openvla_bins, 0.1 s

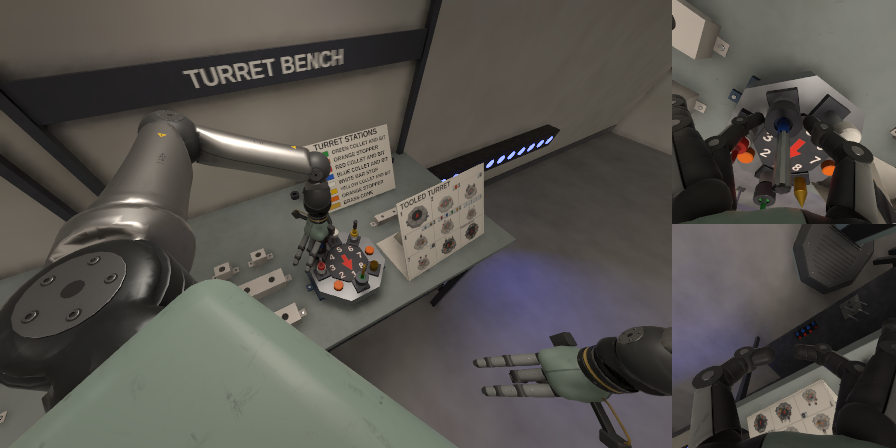R 393 317 456, -6 64 77, -100 -6 -3, 18, tips 0 -19 129, 23 102 129, 0 18 131, -23 102 129. L -53 75 764, -1 65 76, 54 -63 55, 45, tips 0 32 144, 23 -102 129, 0 -31 146, -23 -101 130. Base. Head 32 50. Camera 756, 0 -64 -77

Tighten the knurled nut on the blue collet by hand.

128 128 128 128 128 128 37 128 128 128 128 128 128 128 128 128 128 128 128 128 128 128 128 128 128 89 128 127 128 128 128 128 128 128 128 128 128 128 128 128 128 128 128
